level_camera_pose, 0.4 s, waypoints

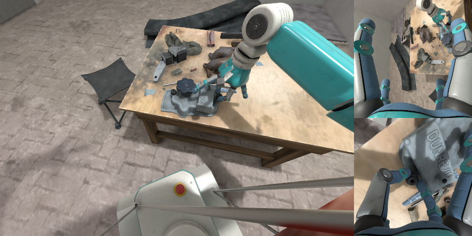R 140 351 300, -18 98 -1, -3 1 100, 16, tips 0 -14 123, 86 0 116, 0 16 123, -90 0 114. L -191 -57 207, 80 43 41, 33 26 -91, 126, tips 0 73 123, 73 0 123, 0 -73 123, -73 0 123. Camera 417, 0 86 52, 100 0 0
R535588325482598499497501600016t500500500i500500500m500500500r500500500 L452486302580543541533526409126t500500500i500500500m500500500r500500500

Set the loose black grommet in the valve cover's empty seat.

R535590325482598499497501600001t500503499m500496499
